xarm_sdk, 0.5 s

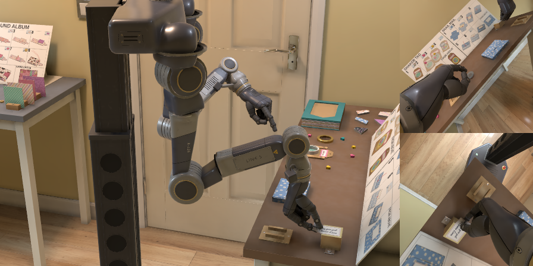R 424 -255 46, 67 -23 -71, -67 23 -71, 0, tips 15 38 125, 17 51 125, 6 44 69, -10 40 62, -21 40 56. L 344 277 108, 18 -16 -97, -74 63 -24, 0, tips 32 -78 94, 29 -110 122, 5 -40 64, -10 -38 58, -22 -38 54. Base. Camera 100 -1560 857, 2 92 -38, 100 -2 -1
right.set_servo_cartesian([423.8, -255.3, 46.3, -134.9, 0.3, -109.0])
right.set_gripper_position(0)
right.move_thumb(15.2, 38.2, 124.5)
right.move_index(16.7, 51.4, 125.1)
right.move_middle(6.3, 43.6, 69.2)
right.move_ring(-9.8, 40.1, 61.8)
right.move_little(-20.9, 39.5, 56.0)
left.set_servo_cartesian([344.4, 276.9, 108.3, -165.9, -0.1, -130.6])
left.set_gripper_position(0)
left.move_thumb(32.4, -78.2, 94.1)
left.move_index(28.8, -110.2, 121.5)
left.move_middle(5.4, -40.2, 63.8)
left.move_ring(-10.0, -37.6, 58.2)
left.move_little(-22.3, -37.7, 54.2)
base.move(0.0, 0.0, 0.0)

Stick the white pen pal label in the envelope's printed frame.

right.set_servo_cartesian([425.5, -255.6, 50.9, -135.0, 0.2, -109.0])
right.move_thumb(16.0, 47.4, 121.8)
right.move_index(17.5, 46.3, 123.3)
right.move_middle(6.3, 44.6, 64.5)
right.move_ring(-9.7, 41.0, 58.4)
right.move_little(-21.0, 39.9, 53.3)
left.set_servo_cartesian([344.6, 276.8, 108.3, -165.9, -0.1, -130.6])
left.set_gripper_position(5)
left.move_thumb(32.4, -78.1, 94.0)
left.move_index(29.2, -110.1, 121.0)
left.move_middle(5.4, -39.9, 63.8)
left.move_little(-22.2, -37.8, 54.1)
